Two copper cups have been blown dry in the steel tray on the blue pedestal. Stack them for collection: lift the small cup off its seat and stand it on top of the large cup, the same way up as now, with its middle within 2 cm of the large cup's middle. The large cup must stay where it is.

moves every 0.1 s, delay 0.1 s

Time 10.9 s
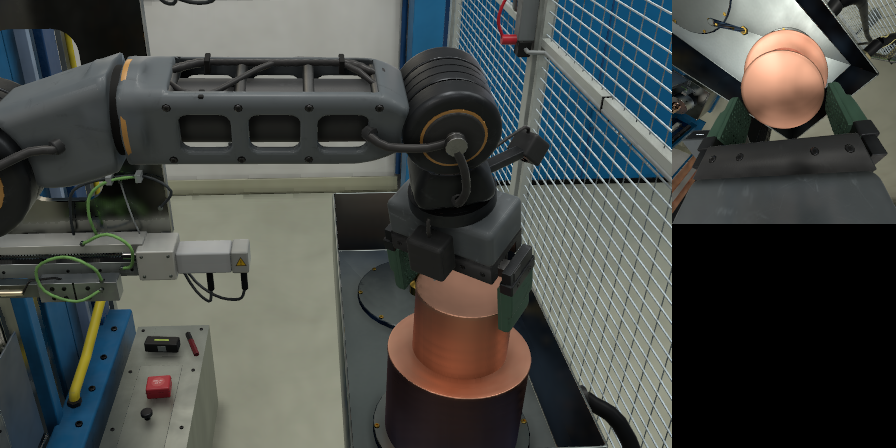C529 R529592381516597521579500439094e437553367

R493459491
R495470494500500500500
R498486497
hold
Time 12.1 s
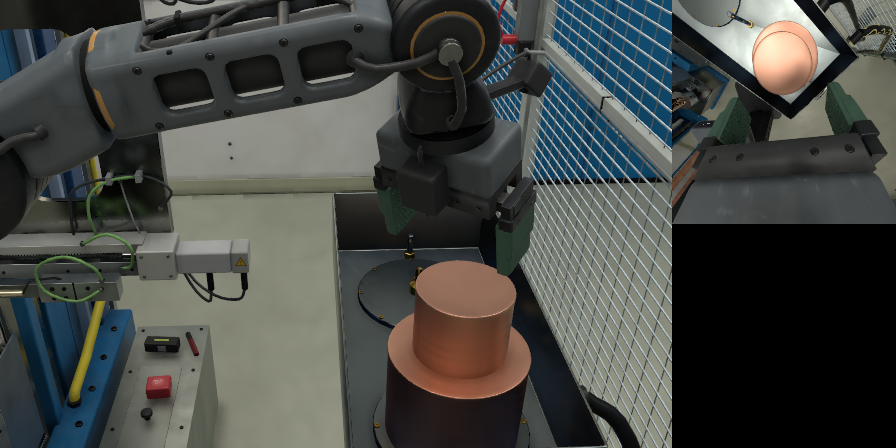C529 R526577378516597520579500439094e437553366

hold
hold
hold
hold
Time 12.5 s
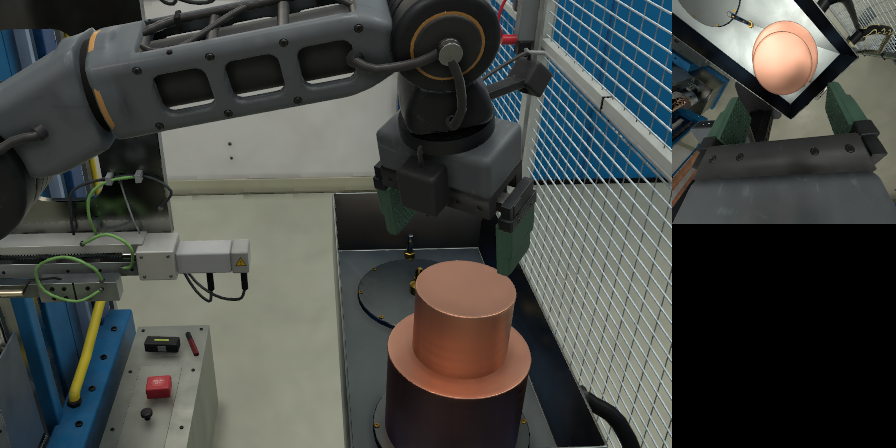C529 R526577378516597520579500439094e437553366

done
